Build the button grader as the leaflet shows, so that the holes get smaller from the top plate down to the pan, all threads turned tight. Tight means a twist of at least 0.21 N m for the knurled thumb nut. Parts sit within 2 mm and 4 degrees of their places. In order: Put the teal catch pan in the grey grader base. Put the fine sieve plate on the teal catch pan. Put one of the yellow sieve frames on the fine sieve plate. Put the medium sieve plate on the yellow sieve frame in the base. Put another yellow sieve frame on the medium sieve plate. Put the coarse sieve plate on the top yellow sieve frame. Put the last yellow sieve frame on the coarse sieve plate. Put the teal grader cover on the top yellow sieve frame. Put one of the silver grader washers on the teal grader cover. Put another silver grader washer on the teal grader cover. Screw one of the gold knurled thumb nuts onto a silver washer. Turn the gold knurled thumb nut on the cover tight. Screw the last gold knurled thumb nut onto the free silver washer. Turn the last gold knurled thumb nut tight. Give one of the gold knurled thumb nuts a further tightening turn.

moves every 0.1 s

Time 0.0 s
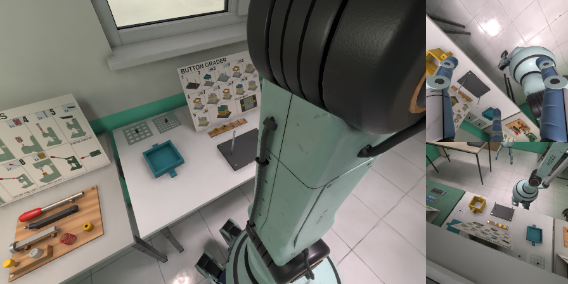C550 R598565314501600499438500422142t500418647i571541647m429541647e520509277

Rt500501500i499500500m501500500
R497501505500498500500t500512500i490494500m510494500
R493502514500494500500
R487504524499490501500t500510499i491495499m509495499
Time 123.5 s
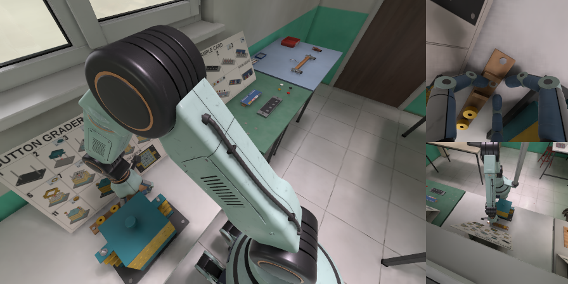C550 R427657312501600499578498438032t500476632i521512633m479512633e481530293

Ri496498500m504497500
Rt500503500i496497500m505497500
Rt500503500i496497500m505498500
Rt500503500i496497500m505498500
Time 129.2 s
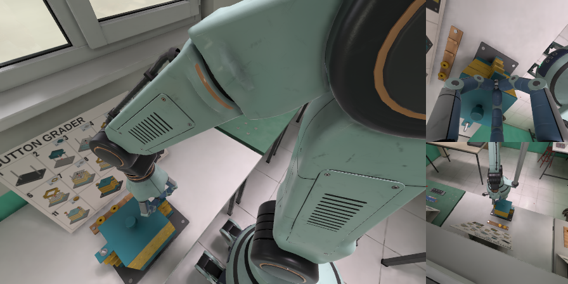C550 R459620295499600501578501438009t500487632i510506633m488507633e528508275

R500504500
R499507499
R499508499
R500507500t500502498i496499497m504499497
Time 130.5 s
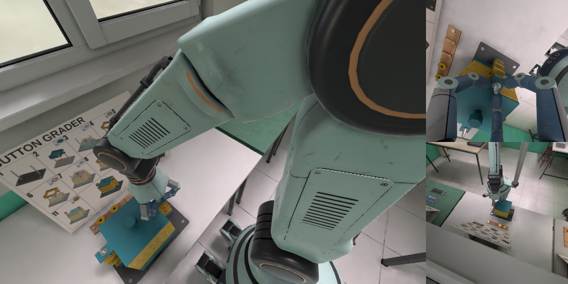C550 R459623295499600501578501438026t500478632i518510633m482510633e526508276

hold
hold
R500491500t500495501i505503500m495503500
R498482502500501500500
R492481512500507500500m495503499
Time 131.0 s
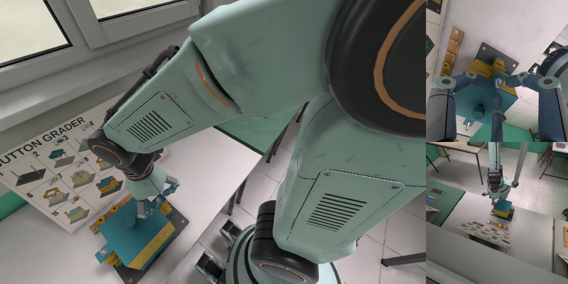C550 R458618296499600501577501436035t500474633i522513633m478513633e528508275

R484486525500514500500t500498500
R475494533500516499500
R469502536500516499500
R464508534500516500500
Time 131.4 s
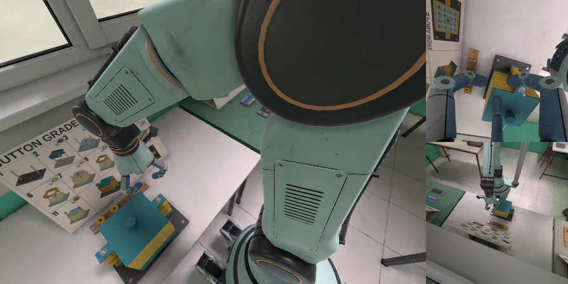C550 R447616310500600500559500419038t500473633i523513633m476514632e518510279

R461512530501517501500
R458517520501517501500
R456520509501516500500
R456522497501517500500
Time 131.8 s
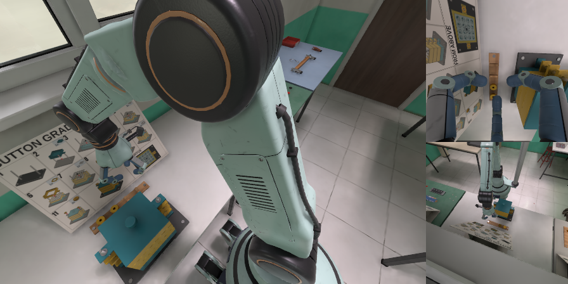C550 R428624317501600501536500407038t500473633i523513633m476514632e499517287

R458523486500517501500
R462523475500516501500
R467523467501516501500
R472523462501515501500
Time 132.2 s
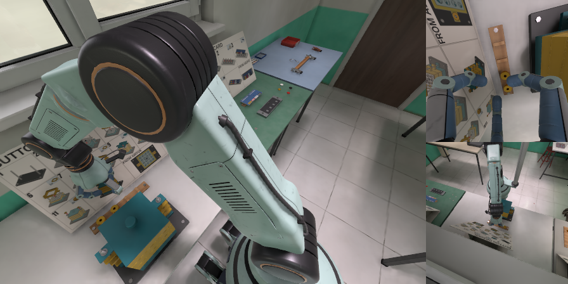C550 R412634306500600501512501401038t500473633i523513633m476514632e485525288

R476522461500515501500
R481522463499516501500
R486523466499515501500
R492522478500511501500
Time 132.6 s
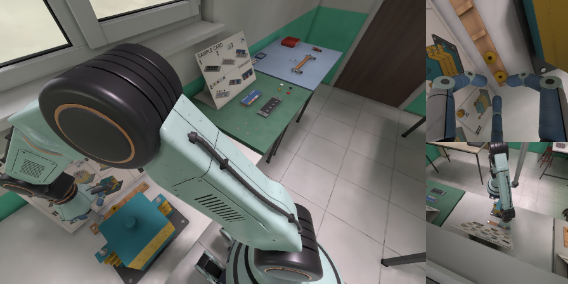C550 R404644290500600501490501401038t500473633i523513633m476514632e476531284

R496520490500506501500
R499512497499503500500
hold
hold
hold
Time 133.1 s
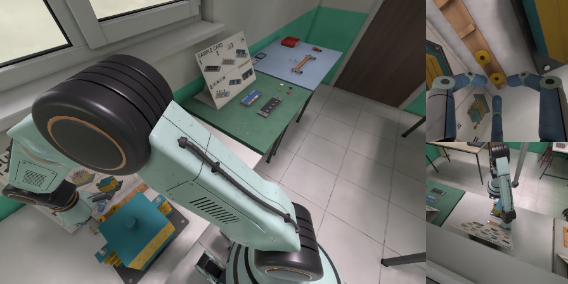C550 R404648289500600500485500401038t500473633i523513633m476514632e473533283

R500507501
R501513501
R501514501
R500512500t500506500i495497500m504498500
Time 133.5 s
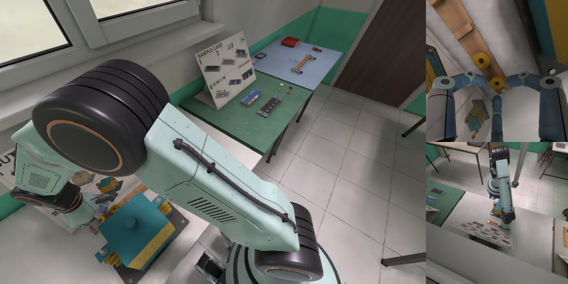C550 R404652289500600500485500401038t500473633i523513633m476514632e471535283

R500511500
R500508500t500506500
R500504500i497498500m504497501
Rt500501498i495498497m504498498
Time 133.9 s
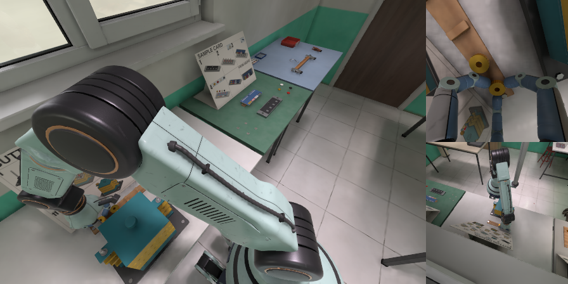C550 R404656289500600500485500401027t500479633i519511633m480512633e469537284

Rt500505496i489494493m510494494
Ri491495494m508495494
hold
hold
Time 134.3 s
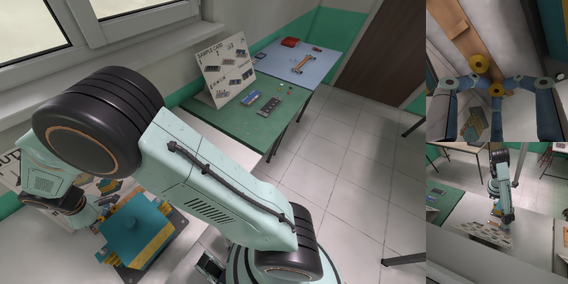C550 R404656289500600500485500401023t500480631i516509631m482509631e469537284

R500494500m507497496
R500487499500498501500t500504498i494496497m506498497
R497481492500490501500t500503498i495496497m505498497
R493478483501483500500i496496497
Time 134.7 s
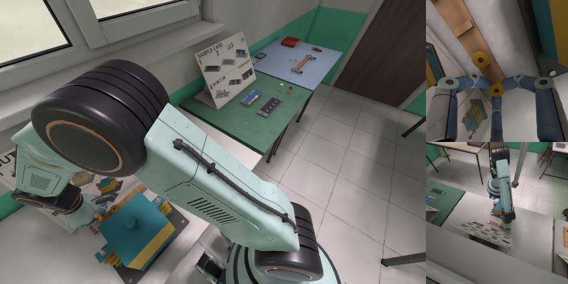C550 R404651287499600500492500400023t500480631i516509631m482510631e472534283

R488475473501478499500t500502498i496497497m504498498
R487473465500474499500i496497498
R489473460500474500500
R492472459500474500500
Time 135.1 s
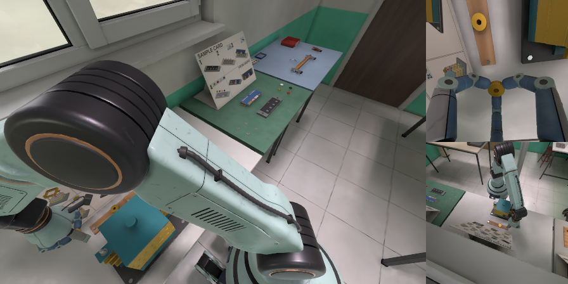C550 R399639273499600501528501404024t500479631i517509632m482509631e473532276

R498470460499474500500i495497497
R506468464499473500500t500504499
R516468471499473500500t500504498i494496496m506497497
R525469479500473500500t500505497i493495495m507497496
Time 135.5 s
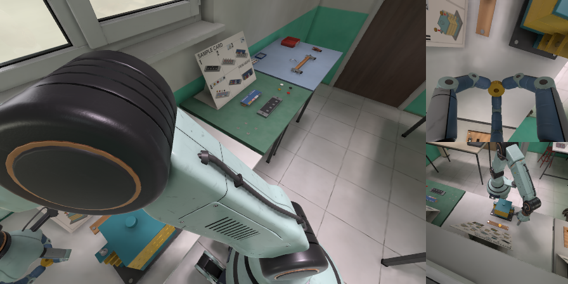C550 R402625257499600501565501424023t500479631i516509631m482509631e480526271

R534472490500473500500t500505497i492495495m507496496
R540476499500473499500i493495495
R543482508500474499500i493496496
R543487514500474499500
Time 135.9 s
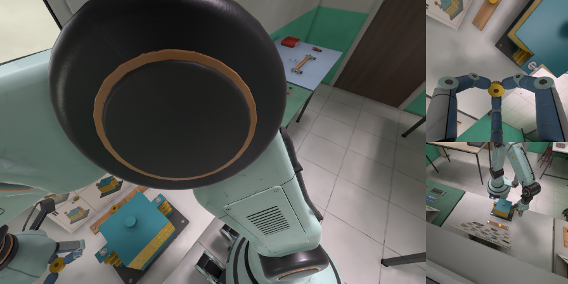C550 R419615256498600501590502456023t500480631i516508631m482509631e496516273

R539494517500476499500
R532501516500479499500
R519507510500484499500
R509510506500488499500
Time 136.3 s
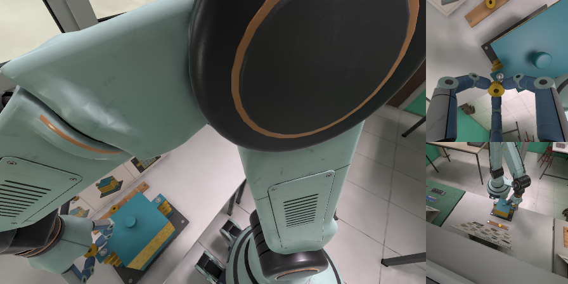C550 R432615262498600501599502487023t500480631i516509631m482509631e508512275

R503507502t500503498i496496497m505498497
Rt500502499i497497498m503498498
hold
R500500500500500500500t500503499
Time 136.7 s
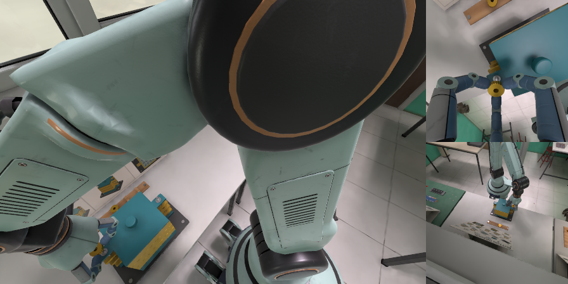C550 R433617263499600501600501492024t500479631i516508631m482509631e508512276

Rm504498498
R501502500
R501503499
R500503499
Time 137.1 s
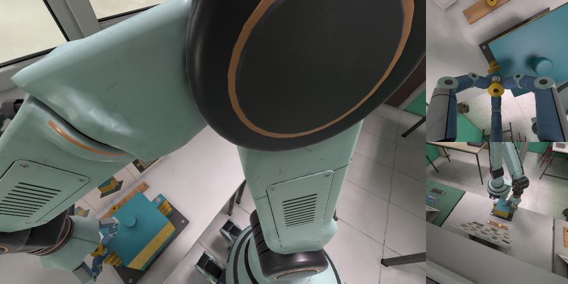C550 R433617263499600501600501493024t500479632i516508631m482509631e508512276

R500503500
R500503500
R500504500
R500505500
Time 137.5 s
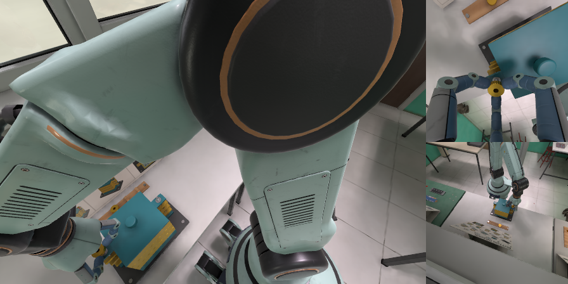C550 R433619263499600501600501493024t500479632i516508631m482509631e507512275

R500506500
R500506500
R500505500
hold
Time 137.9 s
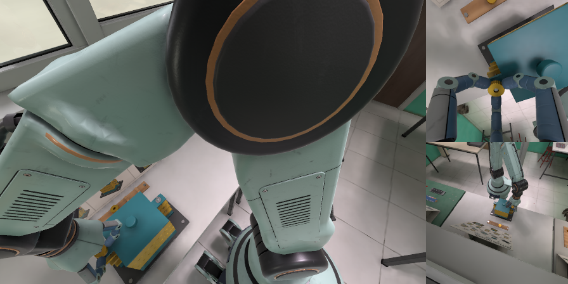C550 R433622263499600501600501493024t500479631i517508631m482509631e506513275

hold
R500501500500522500500t500505497i494495496m506497497
R499501500500545500500t500506497i493495496m507496496
R499501499500553500500i492495495m507495496
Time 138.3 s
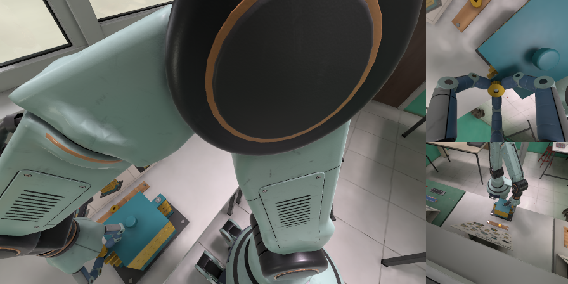C550 R433622263499600501592501460023t500480631i517507631m483510631e506513275

R499501499500554500500
R499501500500553500500
R499501500500553500500m506494496
R499500500500553500500i492497496
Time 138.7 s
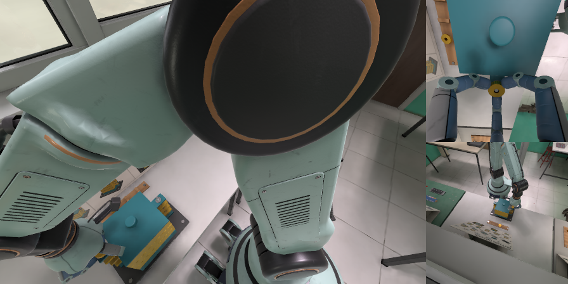C550 R433622263499600501533501406023t500480631i517507631m483510631e505513275

R499500500499553500500
R500501500499553500500
R500501501500554500500i492497496m505495497
R500501501500553500500
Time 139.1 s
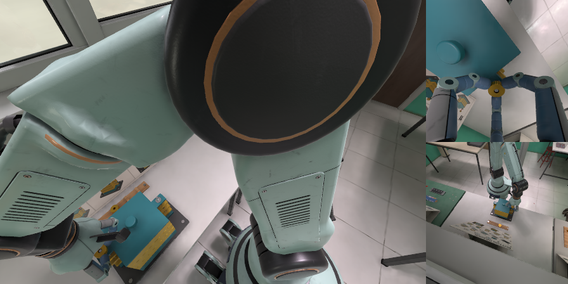C550 R433622263499600501454500411023t500480631i517507631m482509631e505513275

R500501500500554500500
R500501501499554500500
R500501501499554500500
R500501501500553500500
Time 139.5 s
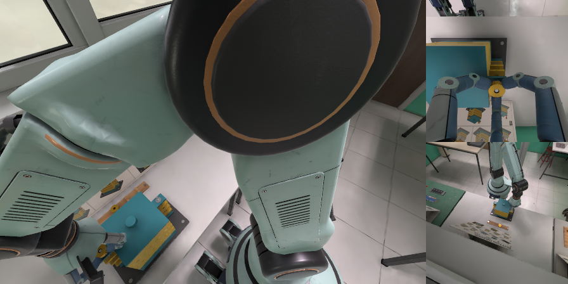C550 R433622263498600500404499474023t500480631i517508631m482509631e505513275

R500501501500553499500t500504498i493497496
R500501500499554500500
R501501500500553500500
R501500501500554500500
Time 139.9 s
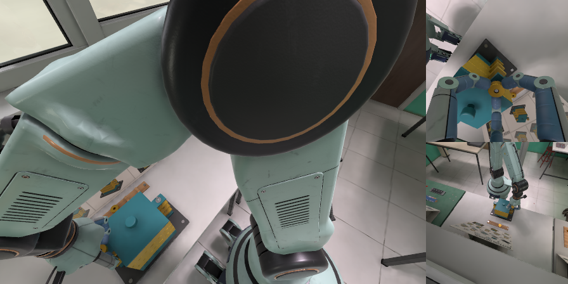C550 R433622262499600501415499552023t500480631i517508631m482509631e505513275

R501501500500553500500
R501501500500554500500
R501501500500553500500
R501501500500553501500
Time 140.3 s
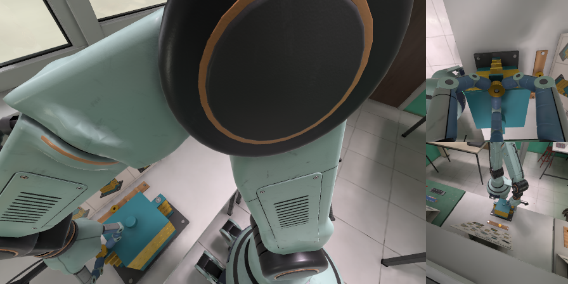C550 R433622263499600501480499598023t500480631i517508631m482509631e505513275

R501501500500553501500
R501501500499554500500
R501501499499554500500t500503498i494498497m504496497
R501501499500553500500t500501499i498499499m502499499
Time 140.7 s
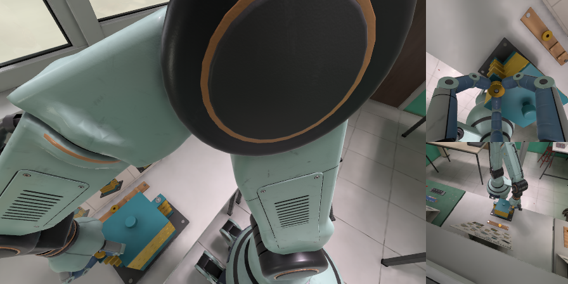C550 R433622263499600500557501582023t500480631i517508631m482509631e505513275

R500501499500546500500t500499500i501500500m499500500
R500501499500508500500t500497500i502501500m497501500
R500500500500468500500
R500500500501450500500
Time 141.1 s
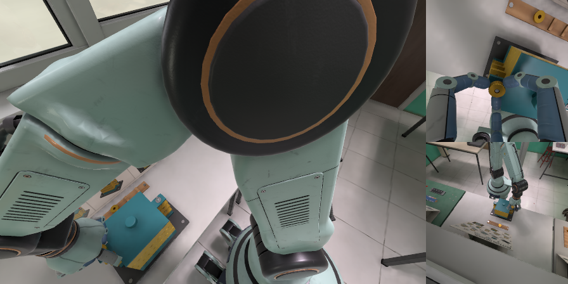C550 R433622263499600500569501573028t500477631i519509631m480510631e505513275

R500500500501446500500
R500500500500447500500i501501500
R500500500500447500500
R500500500500446500500
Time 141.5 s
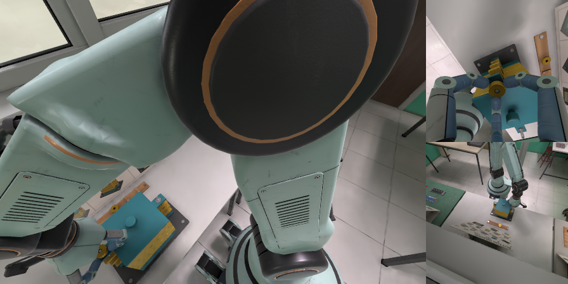C550 R433622263499600501493499600030t500477631i520510631m479510631e505513275

R500500500500446500500t500500501i501502501m500501501
R500500500500447500500t500499501m500502501
R500500500500447500500t500499501i501502501
R500500500500447500500t500499501m499501501
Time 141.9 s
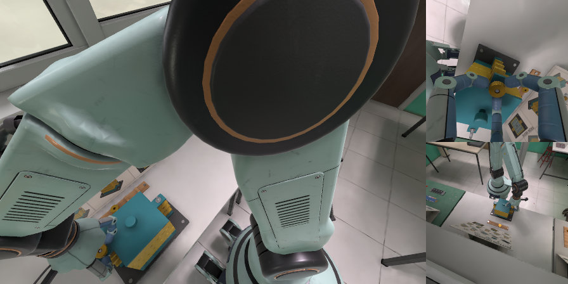C550 R433622263499600500422499563031t500476632i521511632m480512632e505513275

R500500500500447500500
R500500500501447500500
R500500500501447500500
R500500500500447499500
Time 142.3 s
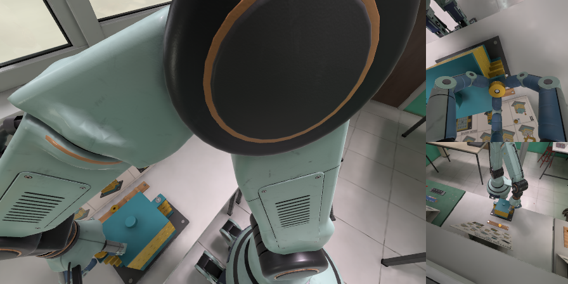C550 R433622263498600501401499487033t500475632i521512632m479512633e505513275

R500500500500446499500
R500500500500446500500
R500500500500447500500
R500500500500446500500
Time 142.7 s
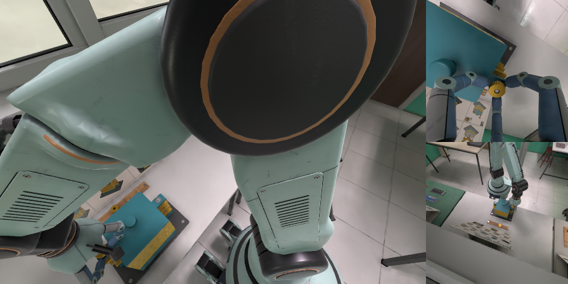C550 R433622263499600500442500418033t500475632i521512632m479512633e505513275

R500500500500447500500
R500500500500447500500
R500500500500446500500
R500500500500446501500
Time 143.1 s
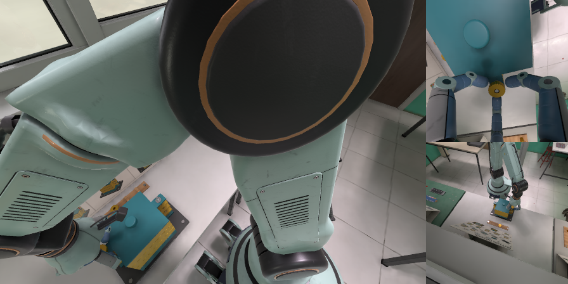C550 R433622263499600500521500402033t500475632i521512632m479512633e505513275

R500500500500447501500
R500500500501447500500
R500500500501447500500t500505500i496498500m504498500
R500500500500447500500
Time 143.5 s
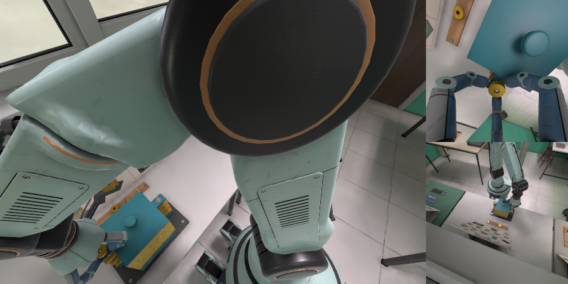C550 R433622263499600501586501448031t500476632i521512632m479512633e505513275

R500500500500451500500t500501500i499500500m501500500
R500500500500470500500t500503498i495497497m505497497
R500500500500489500500t500508495i490494493m511494492
Rt500512493i485491489m515491489
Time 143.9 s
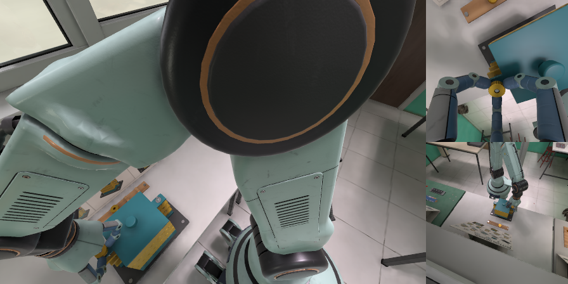C550 R433622263499600501600501494023t500480631i517510631m483509631e505513275

Rt500510494i487492491m513493491
Rt500505498i492495496m508496496
Rt500504498i494496497m506497497
Rt500503498i495497497m505497497
R500499500t500503498i496497497m504497497
Rt500502499i496498498m504498498
Ri497498498m503498498
hold
Rm503499498
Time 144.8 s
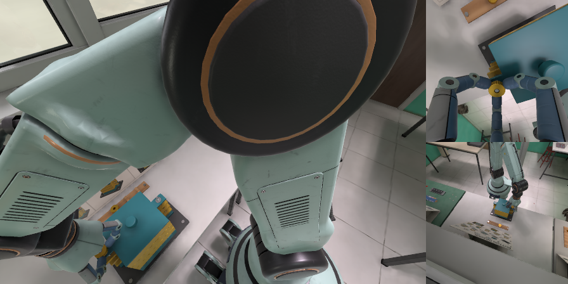C550 R433622263499600501600501493023t500480632i517510631m483510631e505513275

R500499500500512500500t500502499
R500499500500534500500i497498498
R500500500500549500500
R500500500500553500500
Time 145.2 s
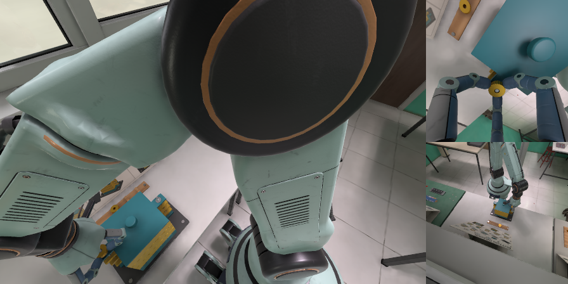C550 R433622263499600501582501443023t500480632i517509632m483510631e505513275

R500500500500554500500t500503498i495498497m504497498
R500499500500554500500t500504498i494498497m505496497
R500499500500554500500
R500500500500553500500i494497497
